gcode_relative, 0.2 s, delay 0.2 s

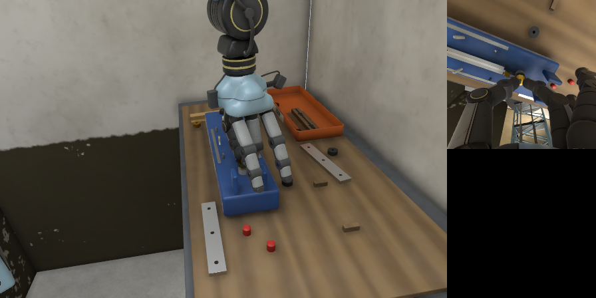R 595 -102 114, 0 0 -100, -31 -95 0, 4, tips 0 -16 174, 30 107 170, 0 12 176, -30 107 170. Camera 196 -490 455, 57 65 -50, 72 -69 -7

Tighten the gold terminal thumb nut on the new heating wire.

G91 G1 X-0.6 Y1.1 Z0.0 A0.1 B-0.1 C-20.9 S8.3
M100 (index) 0.0 3.0 -2.0
M100 (ring) 0.0 3.0 -2.0
